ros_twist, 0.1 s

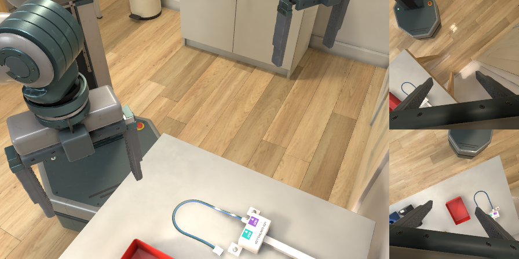R 735 -102 1032, 0 0 -100, 0 100 0, 128. L 617 401 1044, 0 0 -100, 0 100 0, 128. Base. Camera 1086 -108 1496, -61 31 -73, 47 88 -1

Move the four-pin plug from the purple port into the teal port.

right_twist: {linear: {x: -0.005, y: -0.001, z: 0.000}, angular: {x: 0.00, y: 0.00, z: 0.01}}
right_gripper: {position: 0.128}
left_twist: {linear: {x: -0.006, y: 0.000, z: -0.004}, angular: {x: 0.00, y: 0.00, z: 0.00}}
left_gripper: {position: 0.128}
cmd_vel: {linear: {x: 0.000, y: 0.000}, angular: {z: 0.00}}
